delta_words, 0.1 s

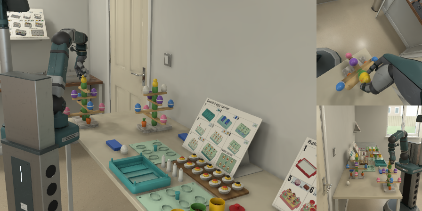R -457 441 2176, 40 80 -45, -53 60 60, 19, tips 14 23 125, 17 69 125, 7 45 63. Base. Camera 745, 1 27 96, 100 -3 0

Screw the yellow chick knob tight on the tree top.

R right 3 away 1 cw 28 close 15t506525493i502479494m500500500 B500500500
